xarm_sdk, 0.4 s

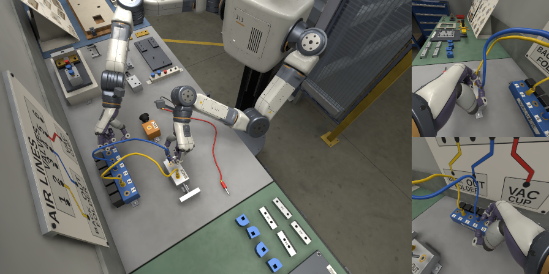R 743 -85 113, 9 64 -76, 99 -13 0, 14, tips 18 26 107, 17 68 107, 6 43 74, -10 40 66, -21 39 59. L 658 77 106, 63 -15 -76, -22 -97 0, 3, tips 18 -33 107, 18 -57 109, 7 -45 63, -10 -43 56, -22 -41 51. Base. Camera 854 380 842, -41 -31 -86, -65 76 4
right.set_servo_cartesian([742.7, -84.8, 113.4, 179.9, -40.3, 82.3])
right.set_gripper_position(126)
right.move_thumb(17.6, 26.4, 106.7)
right.move_index(17.2, 67.9, 107.4)
right.move_middle(6.4, 43.4, 73.8)
right.move_ring(-9.8, 40.2, 66.1)
right.move_little(-21.3, 38.6, 59.3)
left.set_servo_cartesian([657.7, 76.7, 105.8, 179.9, -40.2, -12.9])
left.set_gripper_position(23)
left.move_thumb(18.3, -33.4, 107.1)
left.move_index(18.3, -57.2, 108.9)
left.move_middle(6.5, -44.9, 62.6)
left.move_ring(-9.8, -43.0, 56.2)
left.move_little(-21.6, -41.5, 51.0)
base.move(0.0, 0.0, 0.0)

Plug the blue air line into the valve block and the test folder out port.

right.set_servo_cartesian([742.8, -85.0, 113.2, 179.9, -40.3, 82.3])
right.set_gripper_position(124)
right.move_thumb(17.4, 25.8, 106.8)
right.move_index(17.0, 67.8, 107.3)
right.move_middle(6.4, 43.4, 73.9)
right.move_ring(-9.8, 40.6, 65.4)
right.move_little(-20.7, 38.8, 58.9)
left.set_servo_cartesian([657.6, 77.2, 94.5, 181.1, -39.7, -13.3])
left.set_gripper_position(0)
left.move_thumb(20.8, -55.6, 93.0)
left.move_index(24.7, -34.3, 89.1)
left.move_middle(6.5, -44.9, 62.5)
left.move_ring(-10.0, -43.3, 56.1)
left.move_little(-21.1, -41.1, 51.3)
base.move(0.0, 0.1, 0.0)
